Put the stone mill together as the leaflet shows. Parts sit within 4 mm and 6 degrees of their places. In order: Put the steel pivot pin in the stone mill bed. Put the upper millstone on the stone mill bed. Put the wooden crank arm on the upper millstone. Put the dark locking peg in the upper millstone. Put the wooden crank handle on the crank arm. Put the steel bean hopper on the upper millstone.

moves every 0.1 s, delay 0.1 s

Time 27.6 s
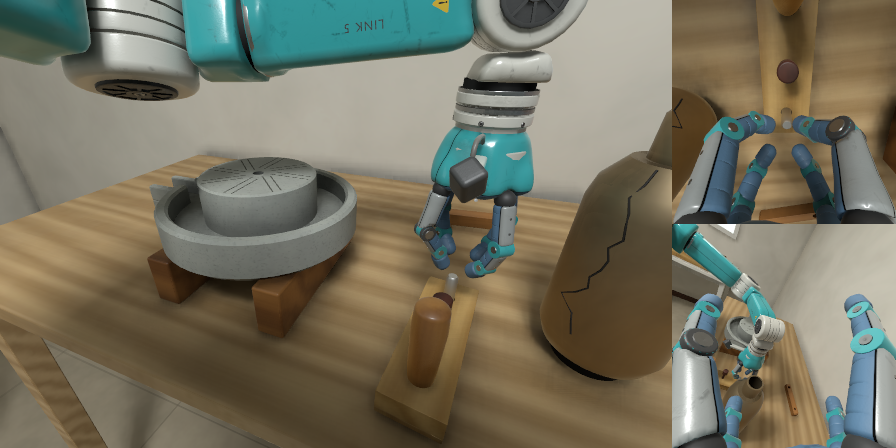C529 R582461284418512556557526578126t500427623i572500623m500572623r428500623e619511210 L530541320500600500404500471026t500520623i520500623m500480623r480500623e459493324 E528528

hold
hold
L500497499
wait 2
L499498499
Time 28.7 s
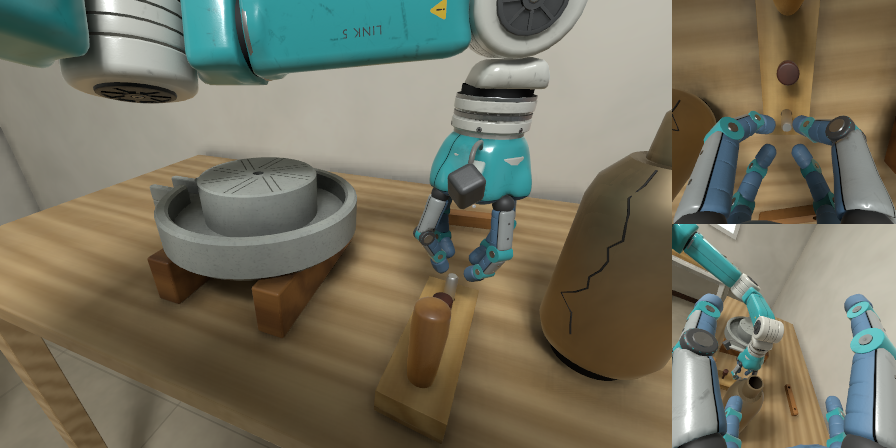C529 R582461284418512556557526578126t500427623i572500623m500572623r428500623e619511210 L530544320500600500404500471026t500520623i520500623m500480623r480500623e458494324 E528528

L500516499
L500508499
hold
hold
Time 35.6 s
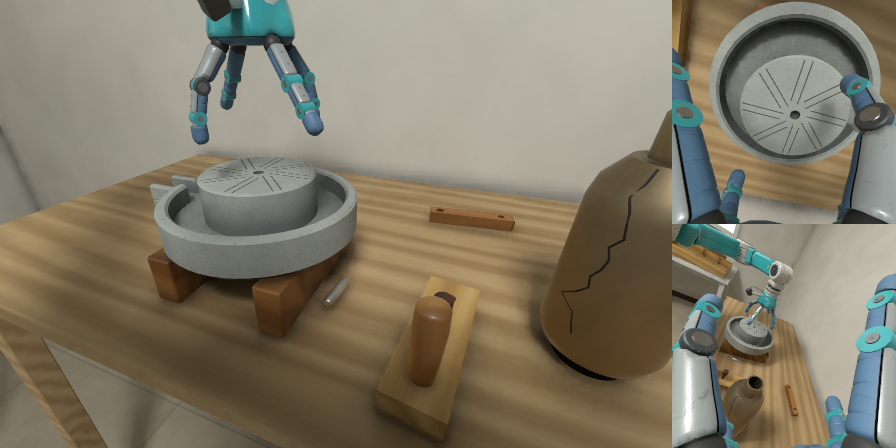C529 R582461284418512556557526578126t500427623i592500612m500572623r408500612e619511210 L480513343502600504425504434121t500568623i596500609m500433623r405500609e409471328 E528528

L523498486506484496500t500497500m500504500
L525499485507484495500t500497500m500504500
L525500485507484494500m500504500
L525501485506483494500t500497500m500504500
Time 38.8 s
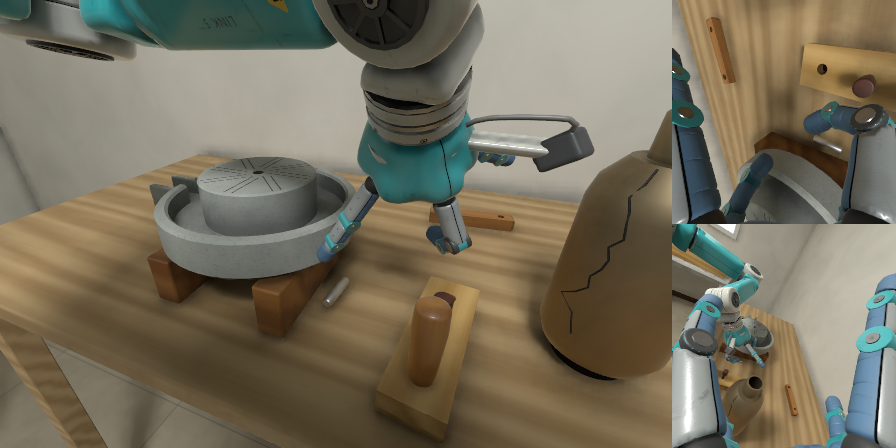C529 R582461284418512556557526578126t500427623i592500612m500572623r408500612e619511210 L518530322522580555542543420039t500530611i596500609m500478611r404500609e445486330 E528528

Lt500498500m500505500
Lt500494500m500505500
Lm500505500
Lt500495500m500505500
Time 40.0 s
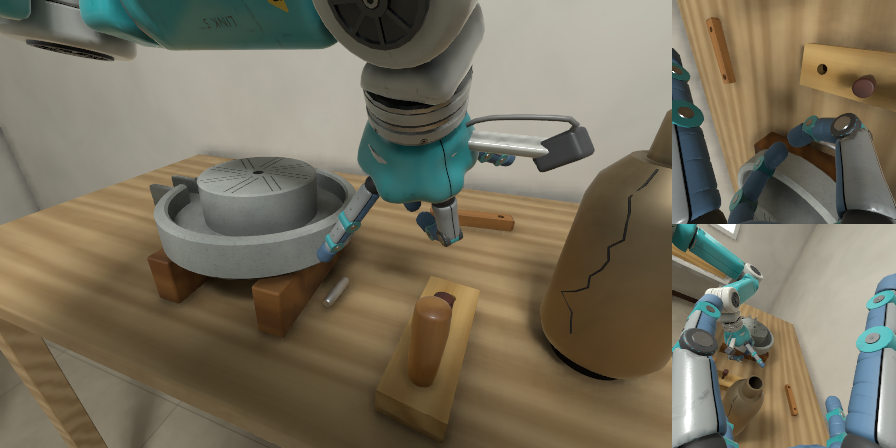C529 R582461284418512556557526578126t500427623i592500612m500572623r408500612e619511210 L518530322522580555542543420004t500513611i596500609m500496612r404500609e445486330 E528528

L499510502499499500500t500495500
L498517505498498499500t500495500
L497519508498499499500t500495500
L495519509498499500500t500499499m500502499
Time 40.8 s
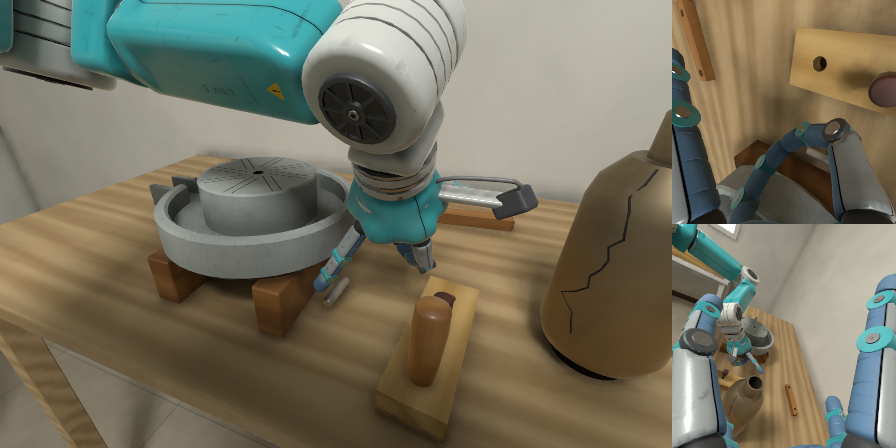C529 R582461284418512556557526578126t500427623i592500612m500572623r408500612e619511210 L516543327521582553545540420000t500507612i594500610m500497612r405500610e440492329 E528528

L498514501505499497500r503500502
L499509499505499497500i495500503r504500503
Li496500503r505500503
Lt500498498m500503497r504500503
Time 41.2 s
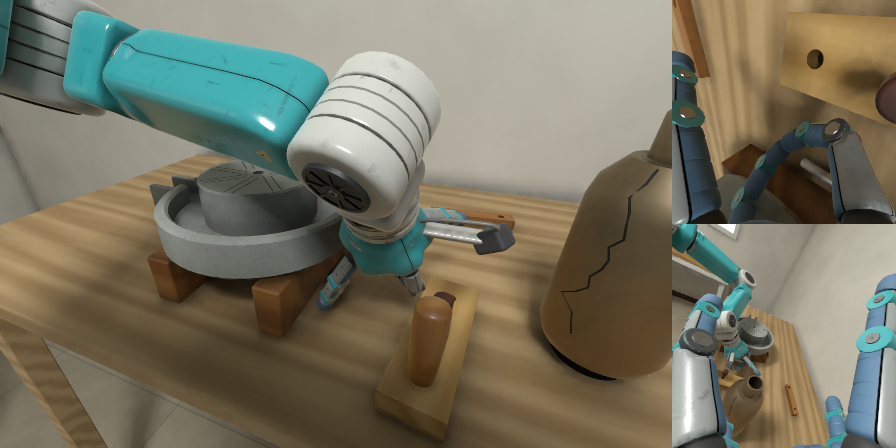C529 R582461284418512556557526578126t500427623i592500612m500572623r408500612e619511210 L515550329523578559548543424000t500507612i589500614m500497612r409500613e439497327 E528528

hold
hold
L499502499499501503500
L498506498498502506500
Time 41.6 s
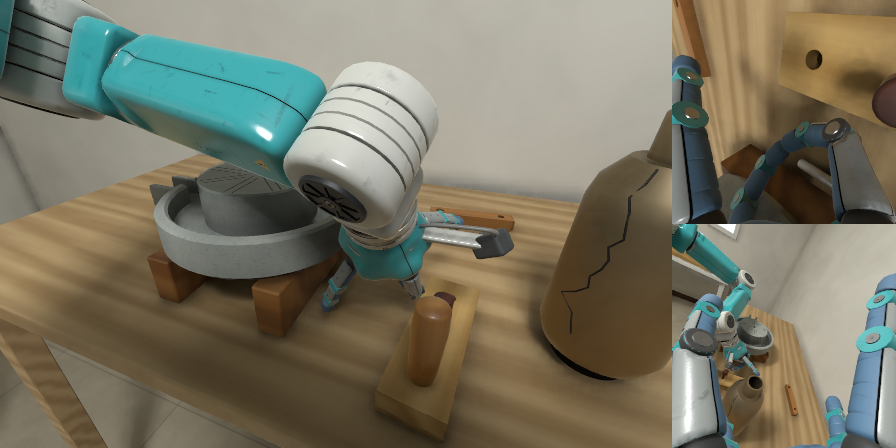C529 R582461284418512556557526578126t500427623i592500612m500572623r408500612e619511210 L515550329524577559548543424000t500507611i587500616m500497611r413500616e439497327 E528528

L498505498499502505500m500503498
L498502500
L498501502
L500501504t500499499m500502498
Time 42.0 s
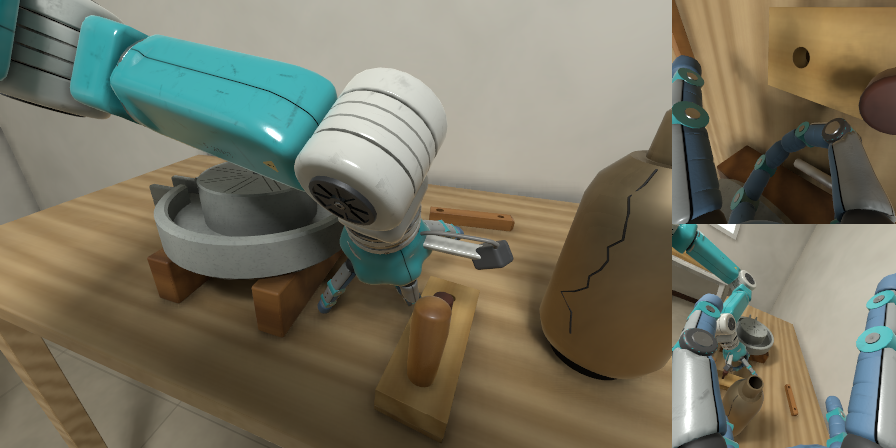C529 R582461284418512556557526578126t500427623i592500612m500572623r408500612e619511210 L515552328520579557544545422000t500507611i587500616m500497611r414500616e440497327 E528528

L502501505
L503500506
L503500508
L504500509
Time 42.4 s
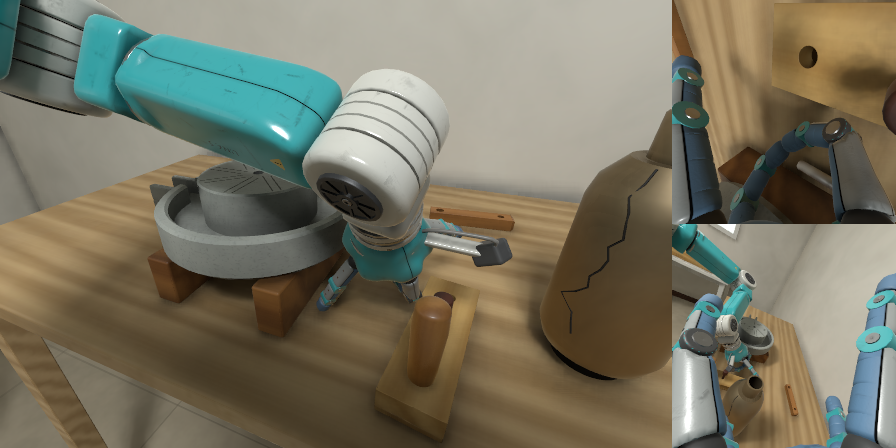C529 R582461284418512556557526578126t500427623i592500612m500572623r408500612e619511210 L515552330519580557544545422000t500507611i587500616m500497611r411500614e440496327 E528528

L505500510
L505500510r503500502
L505500510
L505500510
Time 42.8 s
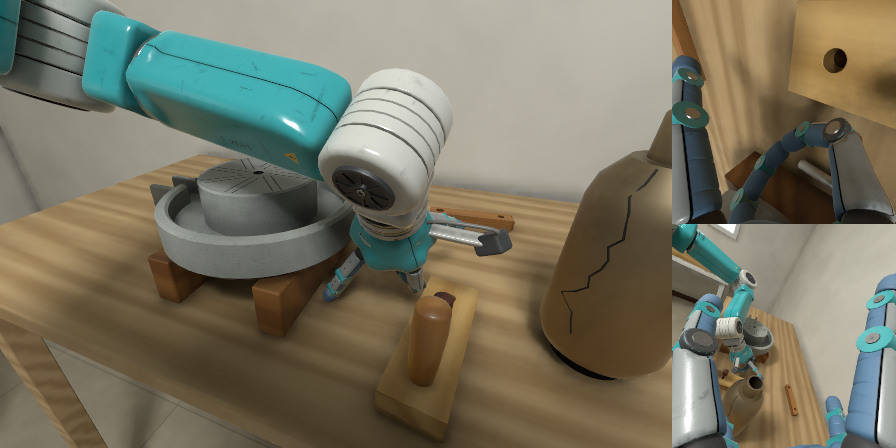C529 R582461284418512556557526578126t500427623i592500612m500572623r408500612e619511210 L517552334519580557544545422000t500507611i587500616m500497611r410500613e441495328 E528528

L504500508
L503499506
hold
hold
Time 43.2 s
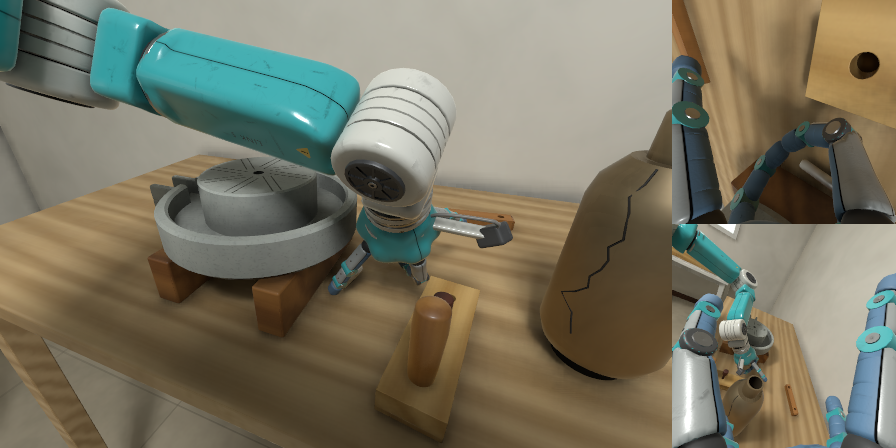C529 R582461284418512556557526578126t500427623i592500612m500572623r408500612e619511210 L519552337519580557544545422000t500507611i587500616m500497611r409500613e442495328 E528528

L500500500
Lr504500503
hold
L501499501
L502499503
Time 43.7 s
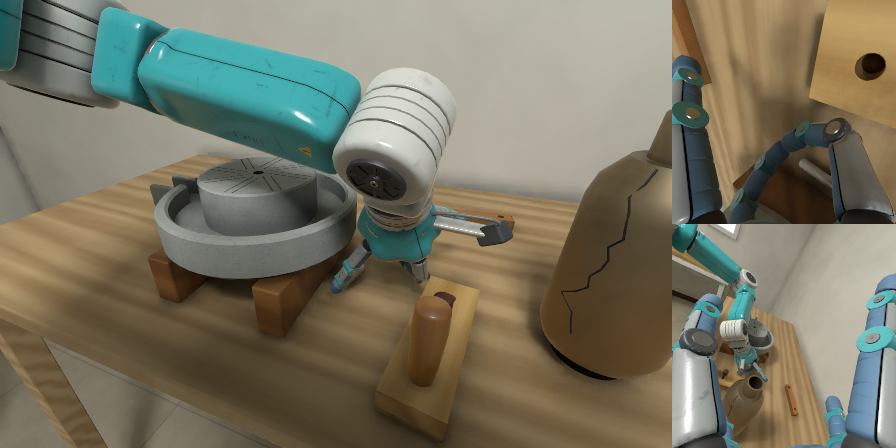C529 R582461284418512556557526578126t500427623i592500612m500572623r408500612e619511210 L519552338519580557544545422000t500507611i587500616m500497611r409500613e442495328 E528528

L503499504
L504499505r503500502
L506499507
L507499509r503500502
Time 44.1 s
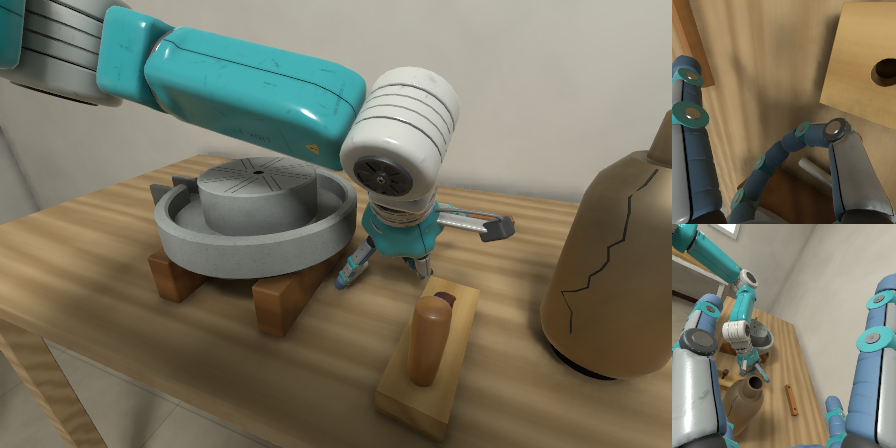C529 R582461284418512556557526578126t500427623i592500612m500572623r408500612e619511210 L521552340520580557544545422000t500507611i587500616m500497611r410500614e443495328 E528528

L507499510r503500502
L507499510
L507499509
L506499509r503500502
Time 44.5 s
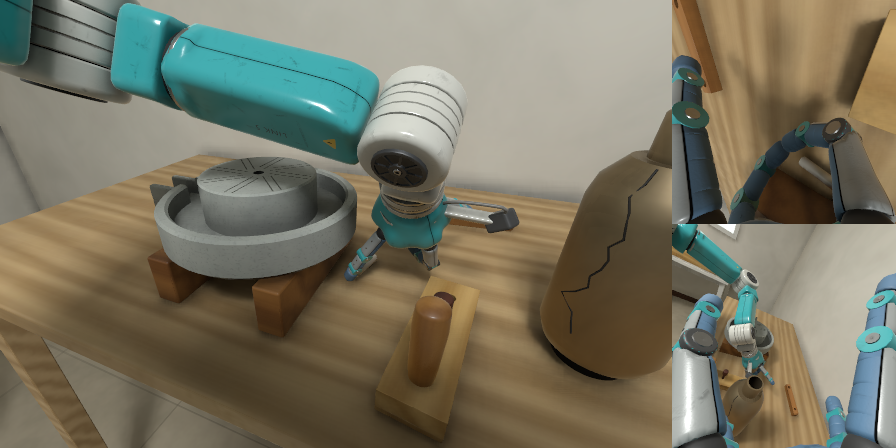C529 R582461284418512556557526578126t500427623i592500612m500572623r408500612e619511210 L524552344520580557544545422000t500507611i587500616m500497611r410500614e445494328 E528528

L505499508
L504499506
Lr503500502
hold
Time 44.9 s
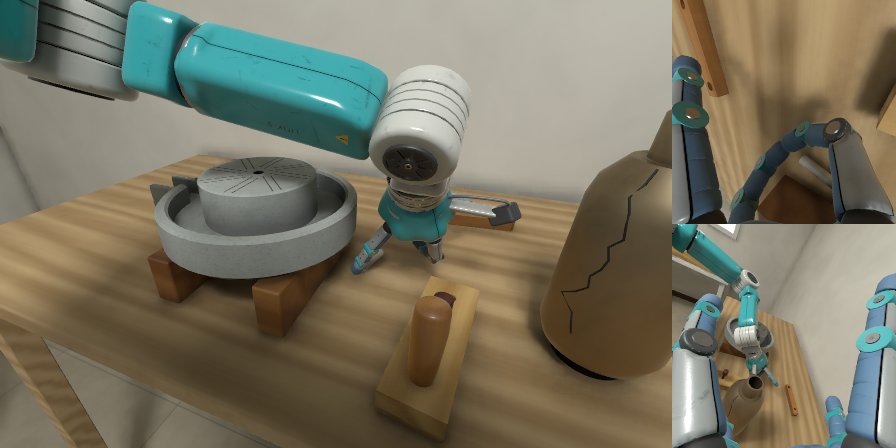C529 R582461284418512556557526578126t500427623i592500612m500572623r408500612e619511210 L526552347520580557544545422000t500507611i587500616m500497611r411500614e446493327 E528528

hold
L501499500
L502499502
L504499504
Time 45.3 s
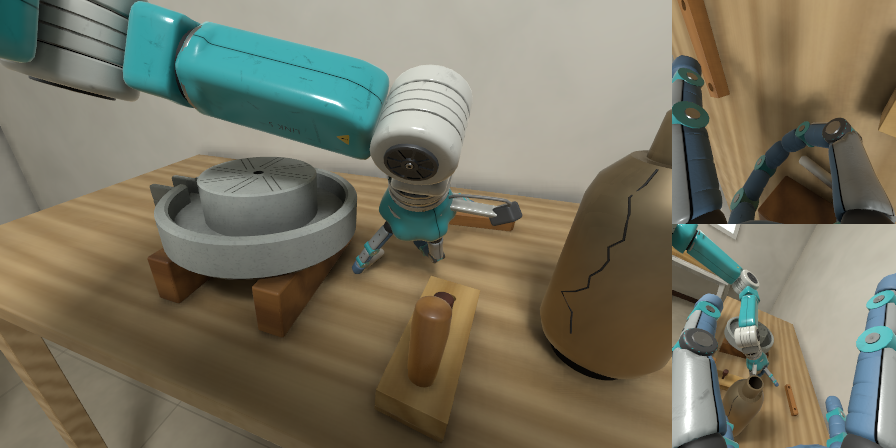C529 R582461284418512556557526578126t500427623i592500612m500572623r408500612e619511210 L526552347520580557544545422000t500507611i587500616m500497611r411500614e447493327 E528528

L504499505
L505499507
L507499509
L508499510
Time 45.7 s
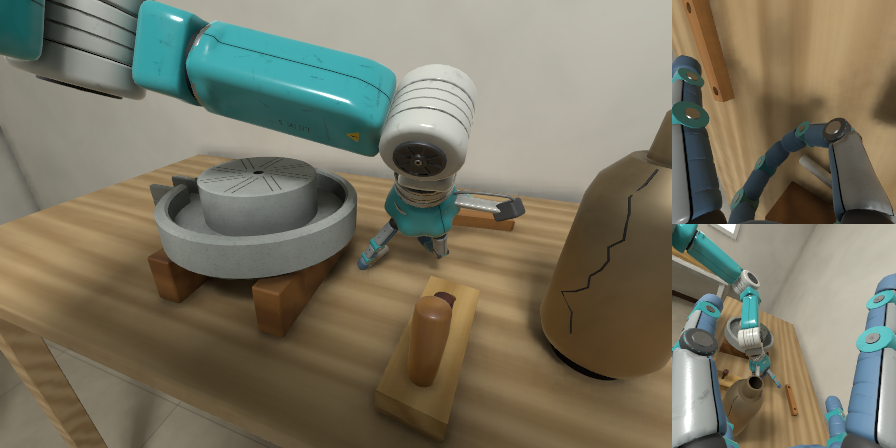C529 R582461284418512556557526578126t500427623i592500612m500572623r408500612e619511210 L529552350520580557544545422000t500507611i587500616m500497611r411500614e448493327 E528528

L507499509
L506500507
L504500505
L502499503
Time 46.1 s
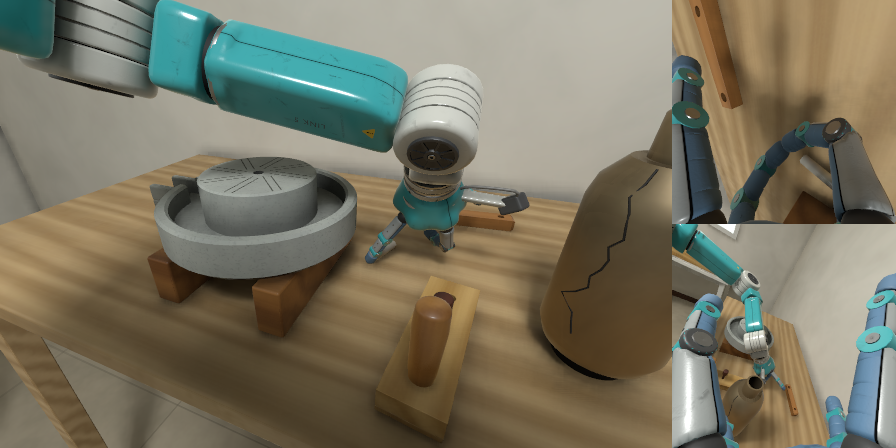C529 R582461284418512556557526578126t500427623i592500612m500572623r408500612e619511210 L532552353520580557544545422000t500507611i587500616m500497611r410500613e451493327 E528528

hold
hold
hold
L499498499498499500500t500500499i501500499m500500499r502500502
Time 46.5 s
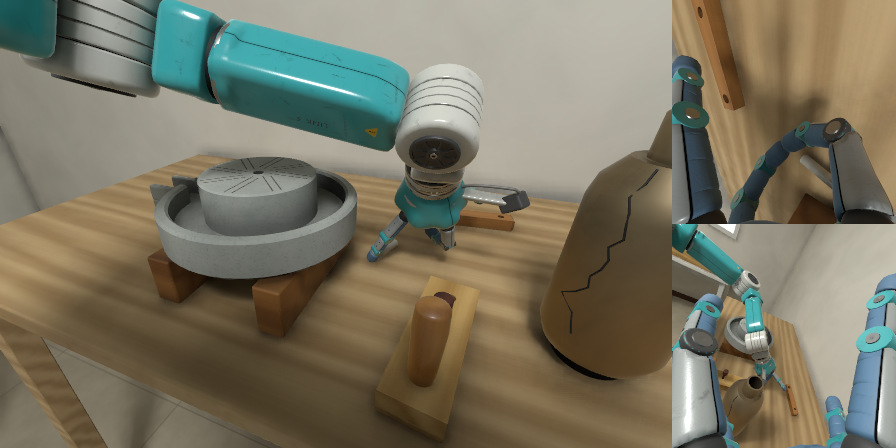C529 R582461284418512556557526578126t500427623i592500612m500572623r408500612e619511210 L532552354520580557544545422000t500507611i587500616m500497611r411500614e451493327 E528528

L498496499494497500500t500505500i504500497m500493500r498500499
L497494499491495499500t500511500i508500494m500486500r494500495
L496494500489494499500t500512501i509500493m500485501r494500495
L494496500488493500500t500508500
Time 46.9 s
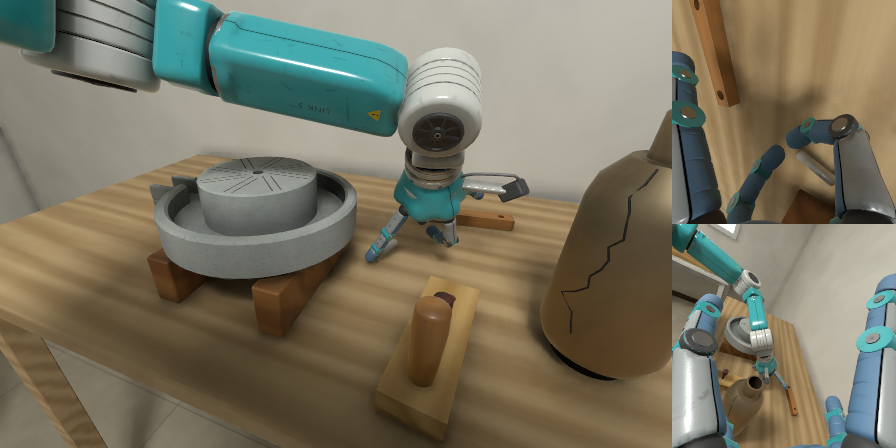C529 R582461284418512556557526578126t500427623i592500612m500572623r408500612e619511210 L531551354518585550548536420012t500514611i592500612m500489610r408500612e451492327 E528528

L493498501487492501500r495500495
L492501501487492501500r497500497
L491503502487492501500r497500497
L490505502487492502500t500499500m500501499r498500498
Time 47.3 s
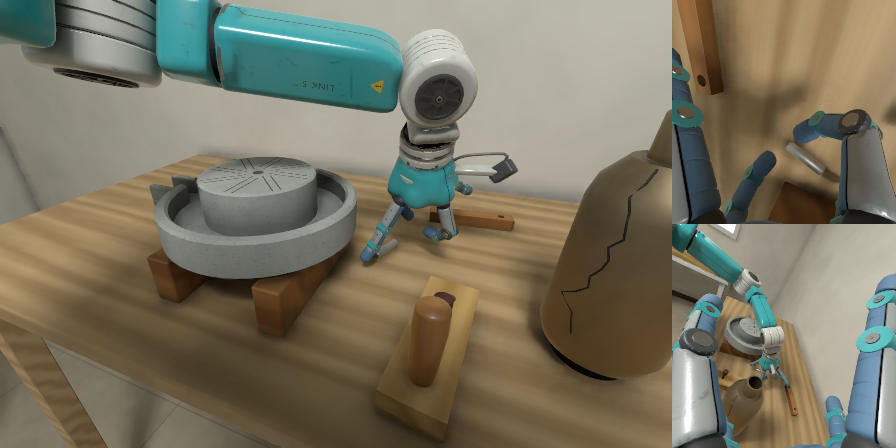C529 R582461284418512556557526578126t500427623i592500612m500572623r408500612e619511210 L528551354512593534557522421026t500520611i596500609m500481612r407500612e451491327 E528528

L490505503488492502500r498500498
L491505504488492502500m500501500
L491506505488492503500r498500498
L492506505488492503500r498500498
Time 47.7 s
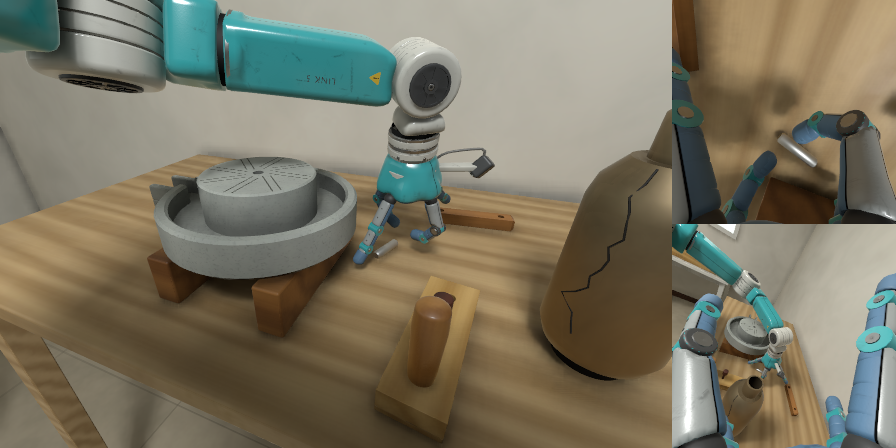C529 R582461284418512556557526578126t500427623i592500612m500572623r408500612e619511210 L524554355506598517566509425024t500519611i596500609m500481611r409500613e451492327 E528528

L494506506489492503500
L495504506491493503500
L497502504494495502500r496500497
L498500502497498501500
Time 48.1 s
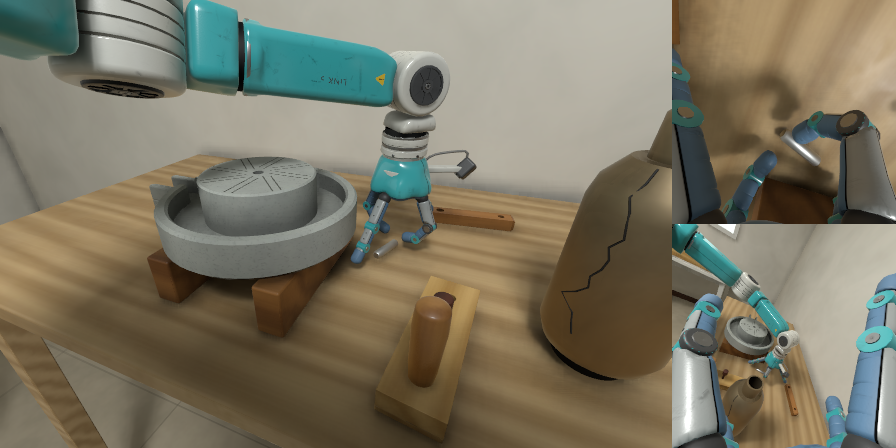C529 R582461284418512556557526578126t500427623i592500612m500572623r408500612e619511210 L521557357501600502574501432024t500519611i596500609m500482611r410500614e456493325 E528528

hold
Lr497500497
Lr497500497
Ri503500497r497500497 Lr497500497
Ri501500500r499500500 Lr498500498
Ri493500505r507500505
Ri486500509r514500509
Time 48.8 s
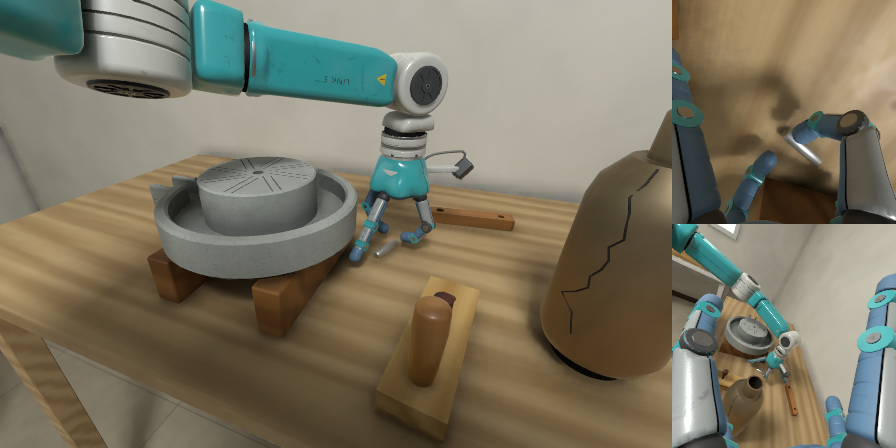C529 R582461284418512556557526578126t500427623i592500612m500572623r408500612e619511210 L521557358500600500574500433024t500519611i596500609m500482611r408500612e457493325 E528528

Ri482500510r518500510 Lr498500498
Lr496500496
hold
hold
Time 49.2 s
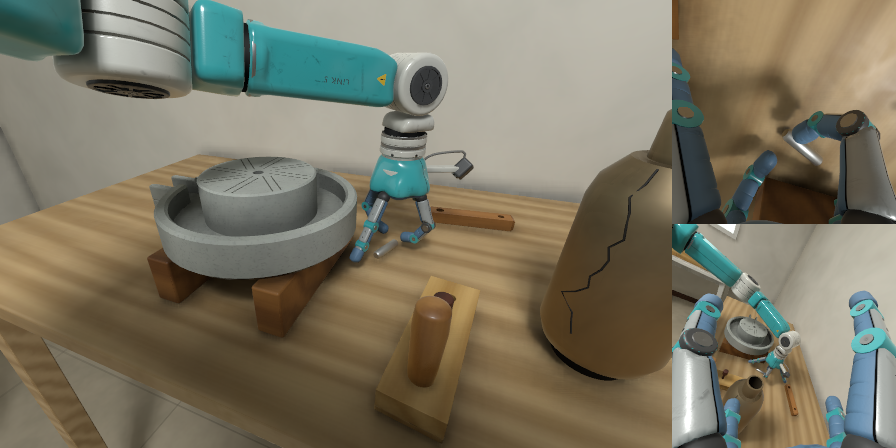C529 R582461284418512556557526578126t500427623i575500623m500572623r425500623e619511210 L521557358500600500574500433024t500519611i596500609m500482611r409500613e457493325 E528528

hold
L497504496
L495509493
L496511494
L499509497
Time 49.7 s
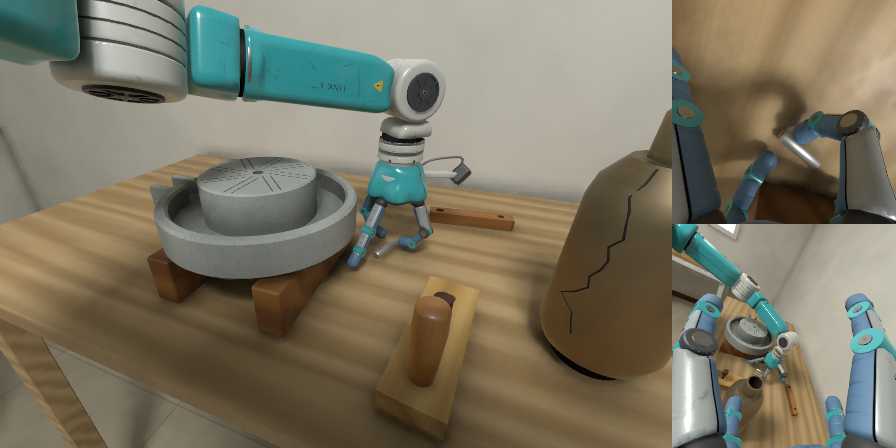C529 R582461284418512556557526578126t500427623i573500623m500572623r427500623e619511210 L520560357500600500574500433024t500519611i596500609m500482611r408500612e456495325 E528528

L500505499
L500502499r496500496
Lr495500496
Lm500499501
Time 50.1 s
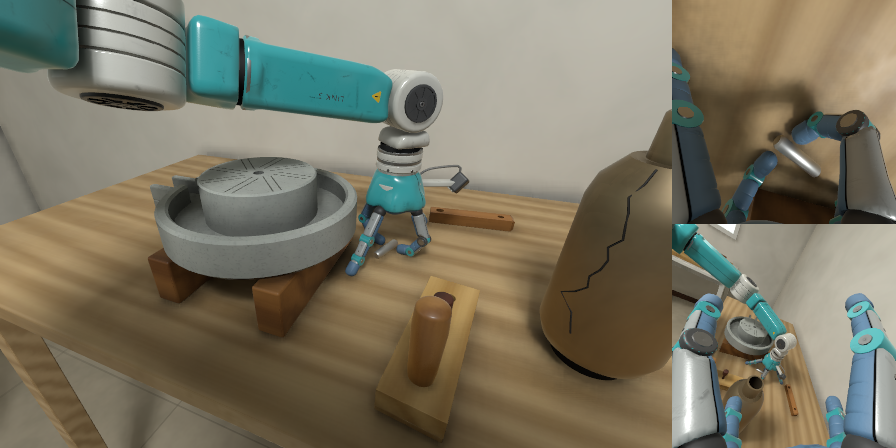C529 R582461284418512556557526578126t500427623i573500623m500572623r427500623e619511210 L520562356500600500574500433023t500518610i596500609m500482611r407500612e456496324 E528528

Lt500501501r495500495
L500500499r497500497
Lt500501502r498500498
Lr499500499
Lm500499502
Lr498500498
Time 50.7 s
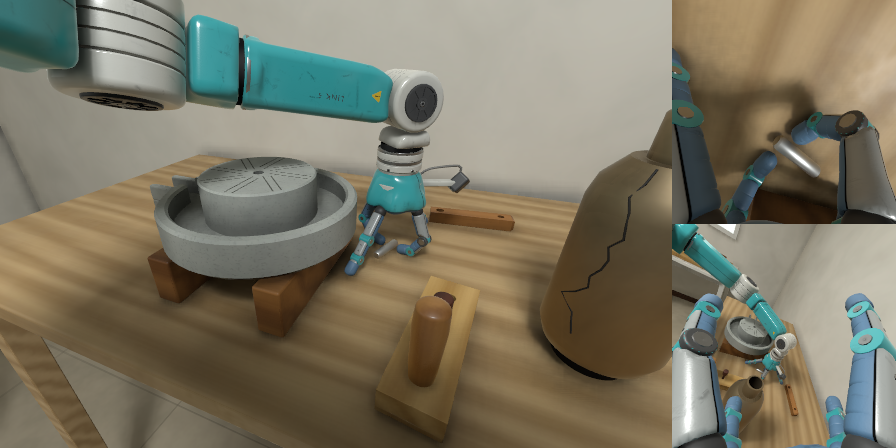C529 R582461284418512556557526578126t500427623i573500623m500572623r427500623e619511210 L520562356500600500574500433023t500518611i596500609m500482611r405500610e456496324 E528528

hold
Lt500497501m500503501r498500498
Lt500496500m500505500
Lt500495500
Lt500496500m500505500
Lt500496500m500505500
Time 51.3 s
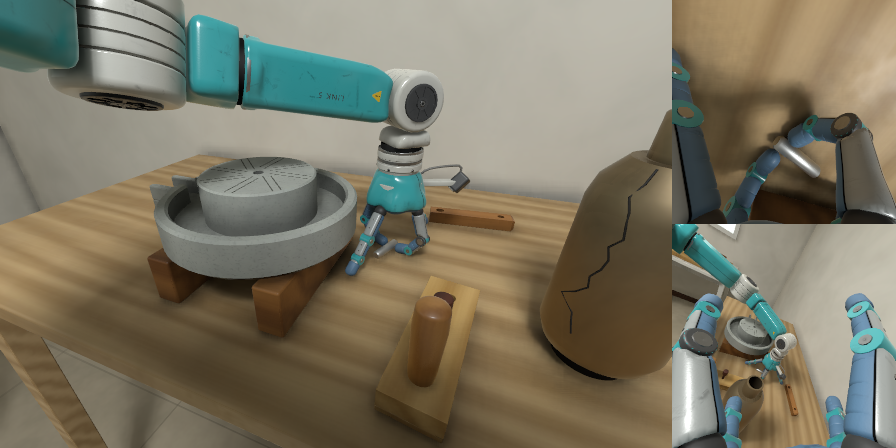C529 R582461284418512556557526578126t500427623i573500623m500572623r427500623e619511210 L520562356500600500574500433014t500513611i596500609m500486611r406500610e456496324 E528528

Lt500496501
Lt500498501
Lt500500499i499500500m500502498r499500499
Lt500499497i497500503m500505496r501500501
Li495500504r504500503
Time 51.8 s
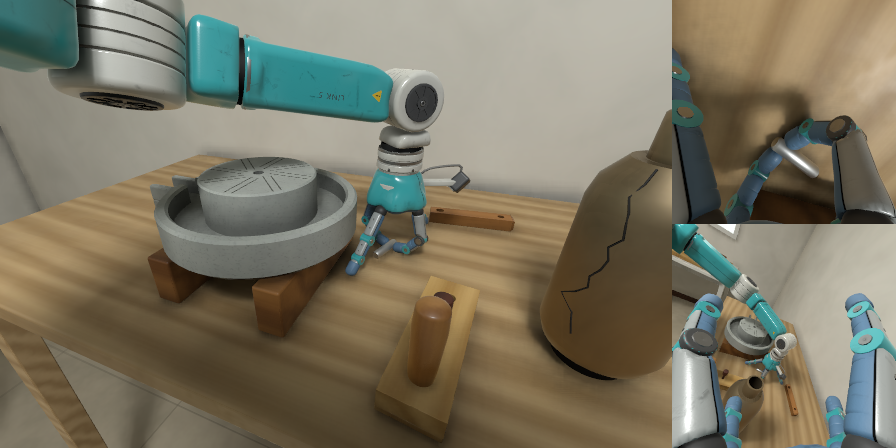C529 R582461284418512556557526578126t500427623i573500623m500572623r427500623e619511210 L520562356501600500574500433009t500511611i596500609m500488611r406500610e456496324 E528528

Lt500497499i495500504m500505498r505500504
L499499499i495500504
hold
L499499500i495500504r505500504
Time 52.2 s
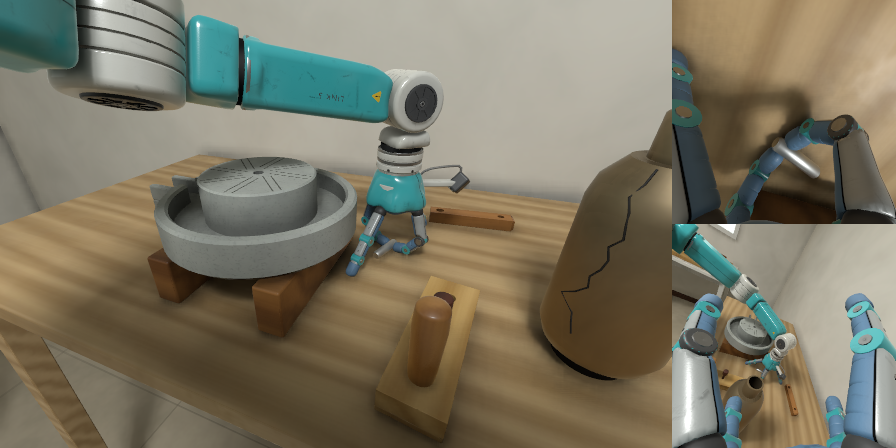C529 R582461284418512556557526578126t500427623i573500623m500572623r427500623e619511210 L520562356500600500574500433008t500511610i593500611m500489610r408500612e456496324 E528528

L499496500
L499492500
L501490499t500497498i495500504m500505497r504500503
L502489497i494500504
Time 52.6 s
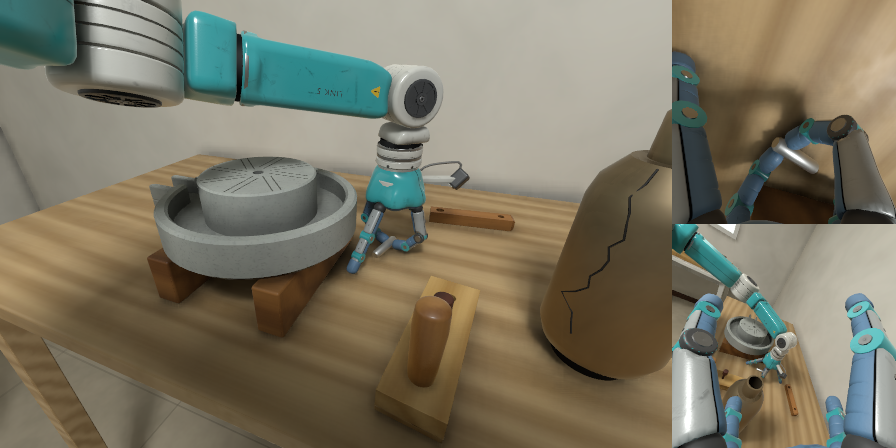C529 R582461284418512556557526578126t500427623i573500623m500572623r427500623e619511210 L520560356500600500574500433008t500511611i589500614m500489611r412500615e456495325 E528528

L503489496
L502489497i498500501
L501492498i498500501
Li497500501
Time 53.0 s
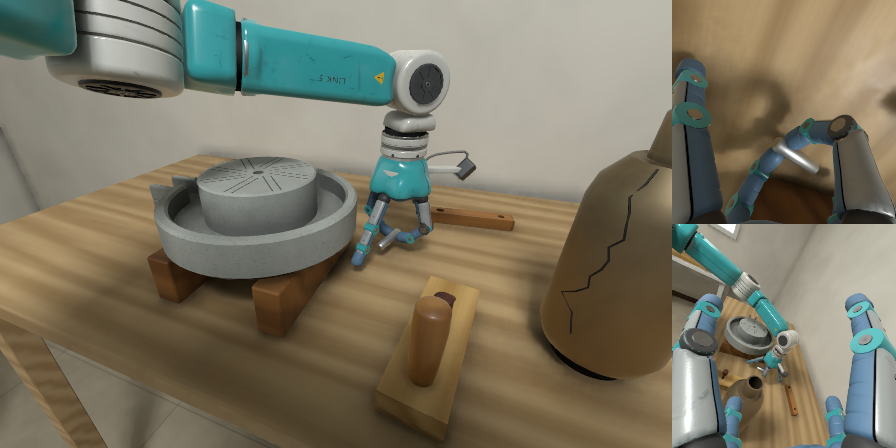C529 R582461284418512556557526578126t500427623i573500623m500572623r427500623e619511210 L521556355501600500574500433008t500511611i584500617m500489611r413500616e455493325 E528528

hold
Li497500502
Rt500504500i495500500m500496500r505500500 L500497499t500496497i498500501m500506496
Rt500512500i488500500m500488500r512500500 L505488497t500494496i497500502m500509494
R499497499t500512500i489500500r511500500 L510478493t500493495i497500502m500510493r502500501
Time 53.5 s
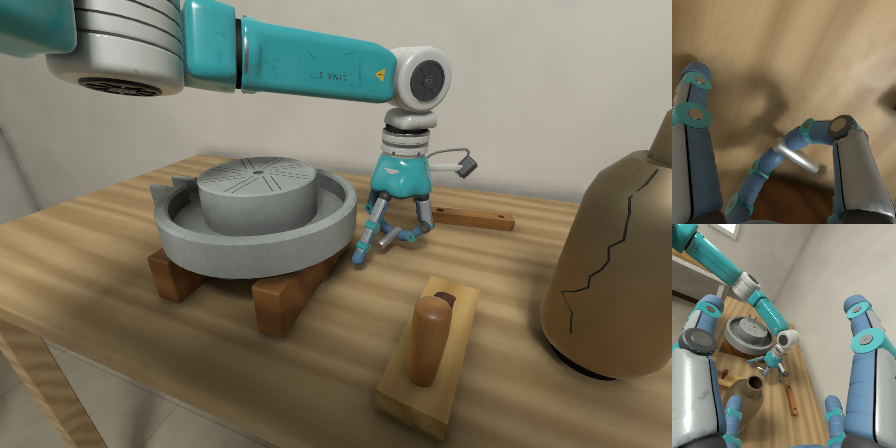C529 R582461284418512556557526578126t500430623i570500624m500570624r430500624e619511210 L521555355500600500574500433008t500511610i580500620m500490610r413500616e455493325 E528528

R499491499502501497500t500510499i490500499m500490499r510500499 L515470490i496500502
R498484499504502493500t500506500i489500500m500490500r511500500 L515466490499499500500i497500501
R496477499506502490500t500505500i489500500m500489500r511500500 L510465493497493498500t500494496i499500500r503500502
R494474500507503488500t500505500i488500500m500488500r512500500 L503465497495486495500i499500500r505500503
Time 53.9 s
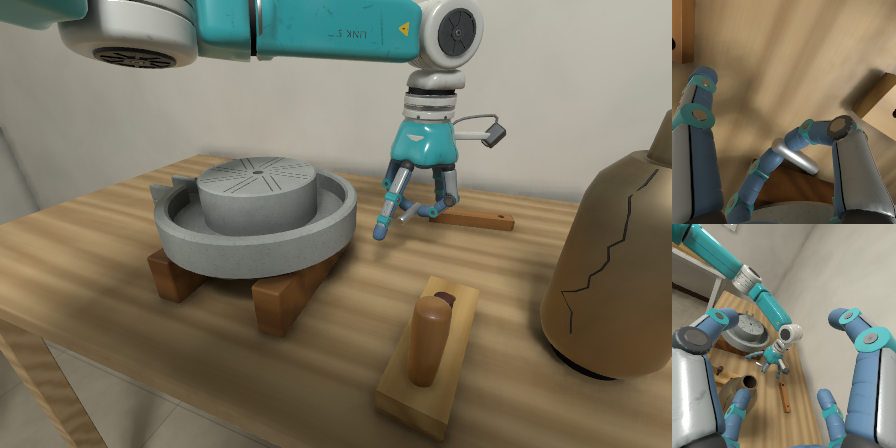C529 R582457284420515558560519578100t500442623i556500623m500556623r444500623e620508211 L527543351501600499575499434007t500510610i576500622m500490610r415500617e459487326 E528528

R486477503508503486500t500506500i489500500m500489500r511500500 L499465500493483494500e490494504
R479483505509503485500t500507500i489500500m500489500r511500500 L499465500492483495500e492493503
R475496508509503485500t500508500i489500500m500489500r511500500 L499466499492483496500
R474508510508503485500t500509500i495500500m500495500r505500500 L500465499492483495500
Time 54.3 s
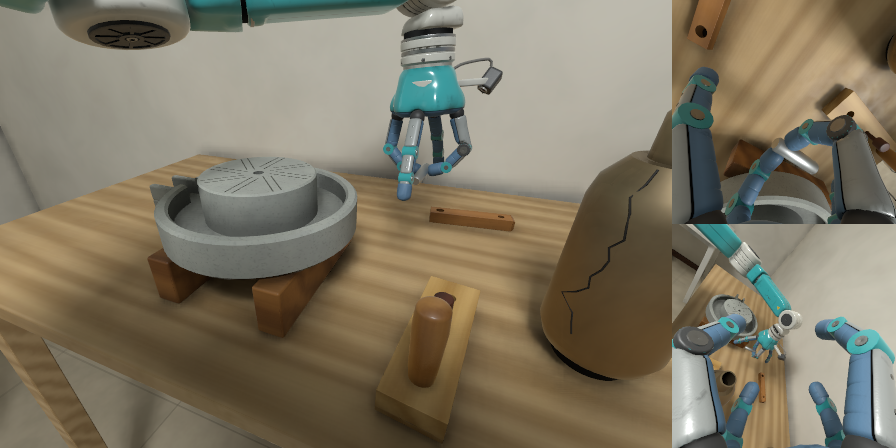C529 R576449286426524563565497576080t500450623i543500623m500543623r457500623e623499215 L528529351510599490588486455007t500510610i576500622m500490610r420500620e456483327 E528528

R474516510508503485500t500509500i495500500m500495500r505500500 L500466498491483495500
R475519511508503484500t500510500 L501465498490484496500
R478520511508502484500t500502500i492500499m500492499r508500499 L501466498490484497500
R479520513508502484500t500502500i499500500m500499500r501500500 L502466497490484497500
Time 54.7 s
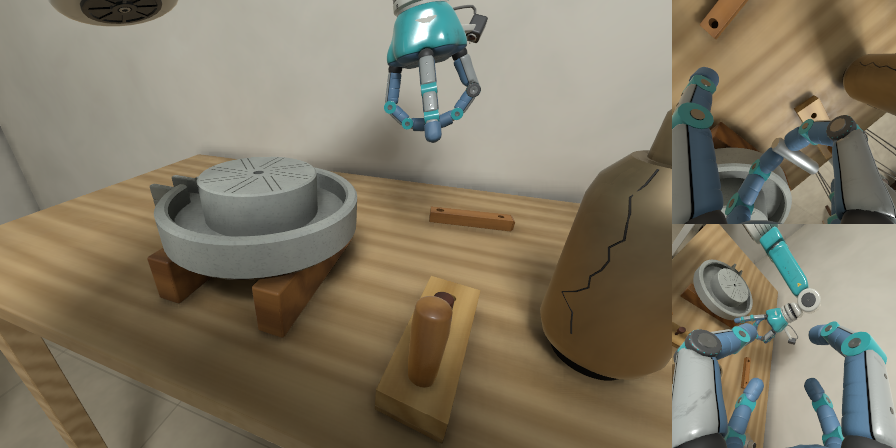C529 R565457291436533569564473572063t500461623i537500623m500537623r463500623e622498218 L528514350520596480595476480007t500510610i576500622m500490610r420500620e454479329 E528528

R479521514508502484500t500502500 L502467495490484497500
R479521515507502484500 L503467494489484498500
R481520517507502484500 L505469492489484498500
R482519519507501484500 L507471489489485498500
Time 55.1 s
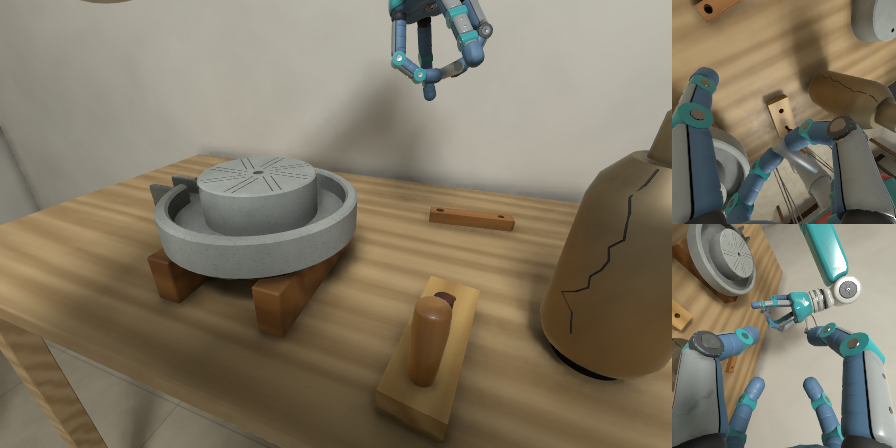C529 R557467298446539575556451566060t500463623i536500623m500536623r464500623e620498222 L530500348530591471595471508007t500510610i576500622m500490610r420500620e453474329 E528528

R482518520506501483500 L509477485488485499500
R484517521506502483500 L512483481488486499500
R486515520506501485500 L513492480488487499500
R488513519505501487500 L512499481489488499500
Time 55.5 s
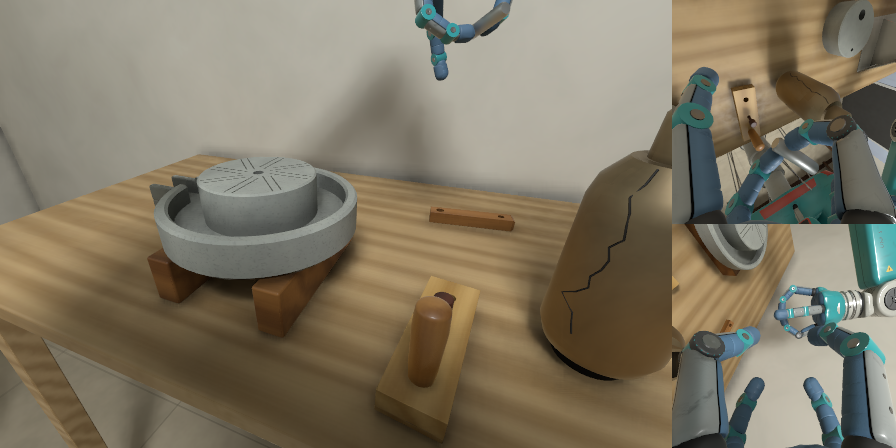C529 R550475307458544580543432560060t500463623i536500623m500536623r464500623e617497229 L534492341539584463591473533007t500510610i576500622m500490610r420500620e454472329 E528528

R490510516504501489500 L509503485491490500500
R492507512503501492500 L506503489493493500500
R496503506501500496500 L503502494496496500500
R499500501500500498500 L501500497
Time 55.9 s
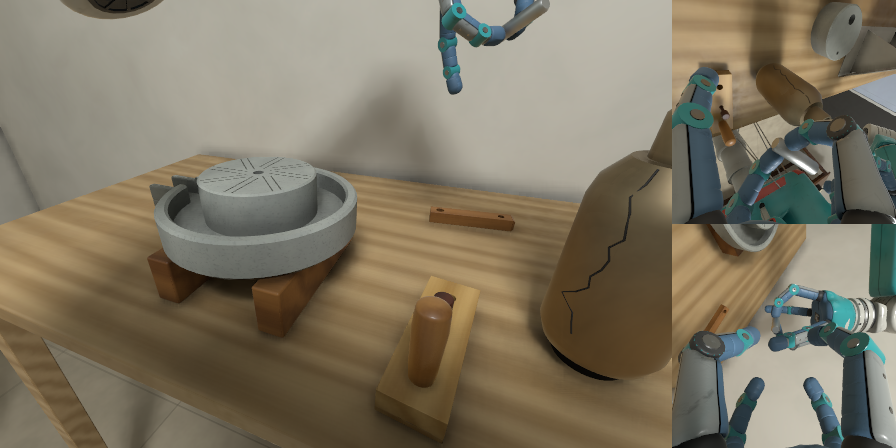C529 R547480314465545582533424556060t500463623i536500623m500536623r464500623e613496234 L538493335544579458585478547007t500510610i576500622m500490610r420500620e453476329 E528528

hold
hold
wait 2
R499497498
hold
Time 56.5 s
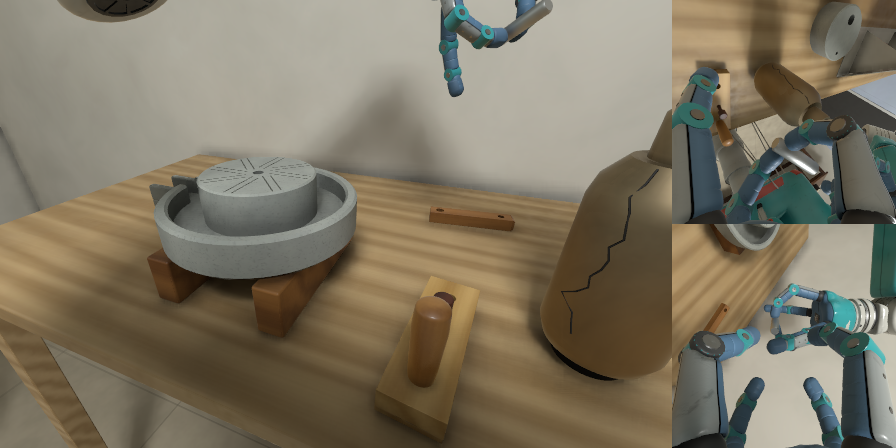C529 R547480314466546582532423556060t500463623i536500623m500536623r464500623e613495234 L538493335544579458585478548007t500510610i576500622m500490610r420500620e453477329 E528528

hold
hold
R497505503501503499500
R493512508501506497500
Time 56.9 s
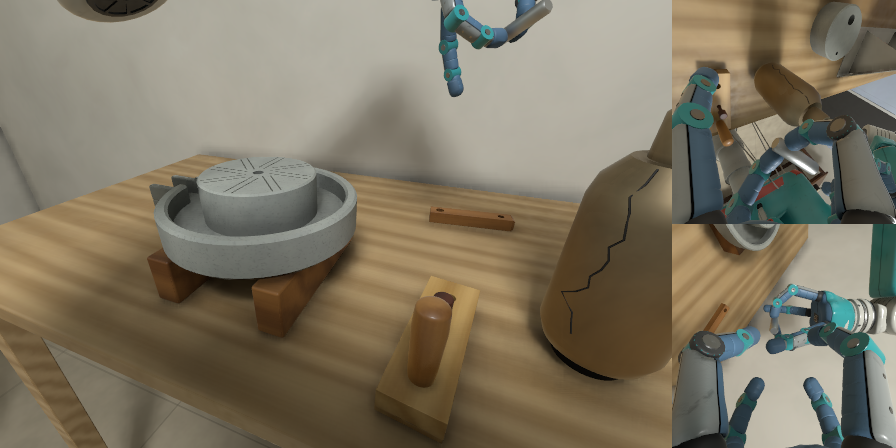C529 R547480314466545582532423555060t500463623i536500623m500536623r464500623e613495235 L538493335544579458585478548007t500510610i576500622m500490610r420500620e453477329 E528528

R490515514500505497500
R491515519500503498500
R492514522
R492511521500501500500
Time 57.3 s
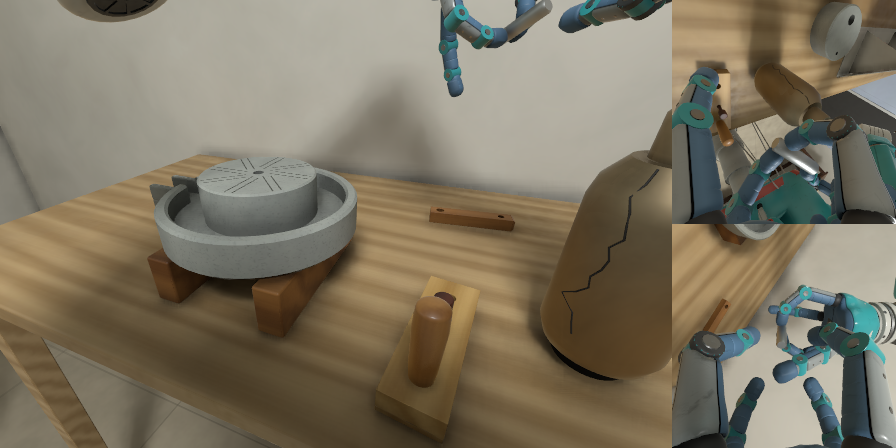C529 R543487321473546584533422553060t500463623i536500623m500536623r464500623e608498238 L538493335544579458585478548007t500510610i576500622m500490610r420500620e453477329 E528528

R493508517
R495506512
R498502506
R499500501
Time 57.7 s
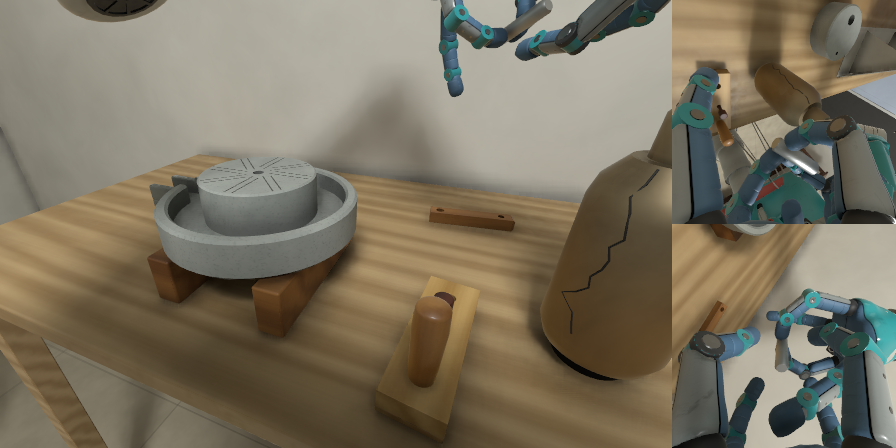C529 R541491328474546585533422553060t500463623i536500623m500536623r464500623e604499242 L538493335544579458585478548007t500510610i576500622m500490610r420500620e453477329 E528528

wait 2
Rt500505500i495500500m500495500r505500500
hold
Rt500506500i495500500m500494500r505500500
Rt500506500i494500500m500494500r506500500
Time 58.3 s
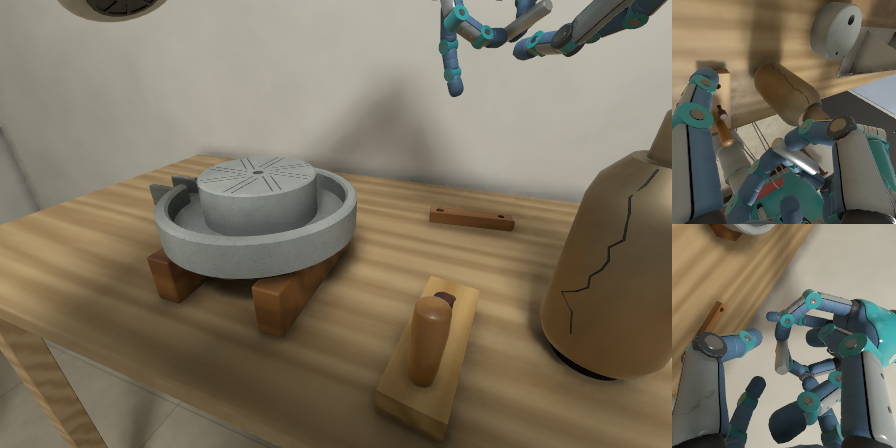C529 R541491328473546585533422553054t500467623i533500623m500533623r467500623e603499242 L538493335544579458585478548007t500510610i576500622m500490610r420500620e453477329 E528528

Rt500506500i495500500m500494500r505500500
Rt500506500i494500500m500494500r506500500
Rt500506500i494500500m500494500r506500500
Rt500506500i494500500m500494500r506500500
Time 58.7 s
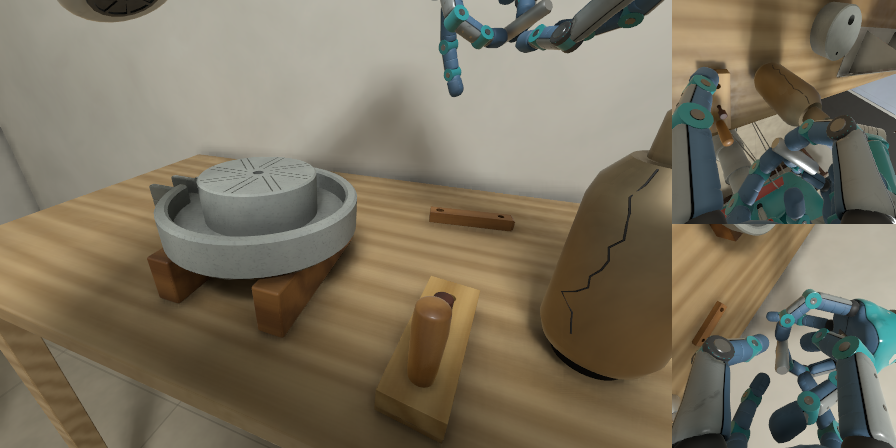C529 R541491328473546585533422553040t500474623i528500623m500527623r472500623e604499242 L538493335544579458585478548007t500510610i576500622m500490610r420500620e453477329 E528528

Rt500506500i494500500m500494500r506500500
Rt500506500i494500500m500494500r506500500
Rt500506500i494500500m500494500r506500500
Rt500506500i494500500m500494500r506500500
